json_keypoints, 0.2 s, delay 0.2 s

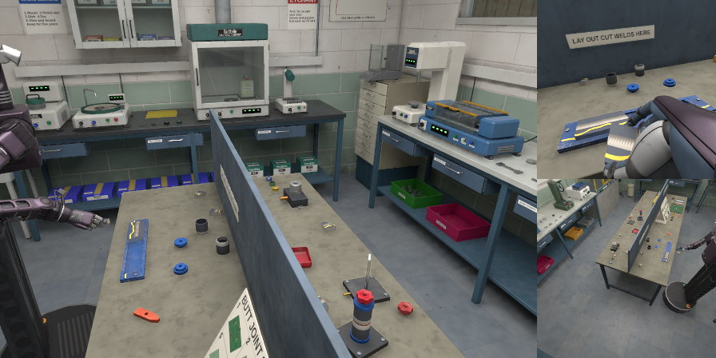R 261 -260 103, 53 48 -70, 67 -74 0, 32, tips 13 8 105, 13 69 105, 5 38 53, -9 36 47, -18 35 43. Base. Camera 192 -1656 812, 47 79 -40, 86 -51 -1
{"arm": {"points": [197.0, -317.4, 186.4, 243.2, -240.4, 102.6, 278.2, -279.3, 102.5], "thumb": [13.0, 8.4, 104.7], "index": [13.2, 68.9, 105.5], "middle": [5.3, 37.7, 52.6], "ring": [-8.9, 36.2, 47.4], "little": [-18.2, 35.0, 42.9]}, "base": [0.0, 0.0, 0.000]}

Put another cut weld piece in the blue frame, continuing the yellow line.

{"arm": {"points": [208.3, -321.4, 184.4, 256.3, -248.0, 100.4, 282.2, -274.4, 100.3], "thumb": [14.5, 29.5, 101.6], "index": [14.8, 48.8, 102.3], "middle": [5.3, 37.7, 52.5], "ring": [-9.1, 36.4, 47.2], "little": [-17.9, 35.0, 42.9]}, "base": [0.0, -0.1, 0.000]}
